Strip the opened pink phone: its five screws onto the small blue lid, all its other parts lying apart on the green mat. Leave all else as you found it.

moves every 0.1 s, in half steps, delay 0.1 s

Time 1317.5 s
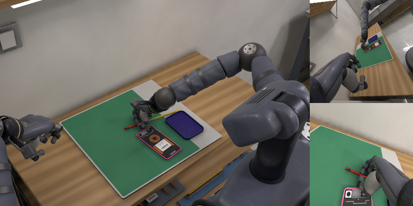C541 R490744502480597484458506590000t518536606i519554608m506544568r490541560l479540555e583664501 L435678413505599514445514418014t517474607i517432608m506457574r490460566l479461559e442672325

R500492500m500500497l500501498
R500488500
R500484500m500501498r500501498l500501498
R500480500
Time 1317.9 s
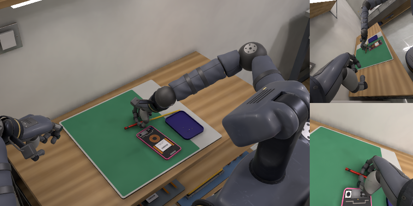C541 R490743502480597484458506590000t517536606i519554608m506544564r490541557l478541552e583663501 L435678413505599514445514418014t517474607i517432608m506457574r490460566l479461559e442672325

R500478500
R502480501
R503488500
hold
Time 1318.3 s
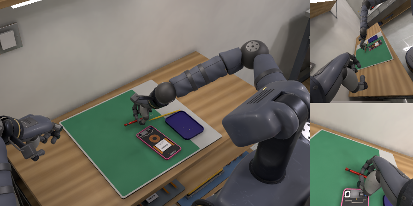C541 R490738502480597484458506590000t517536606i519554608m506545563r490542556l478542551e585661501 L435678413505599514445514418014t517474607i517432608m506457574r490460566l479461559e442672325

hold
R499500502
hold
hold
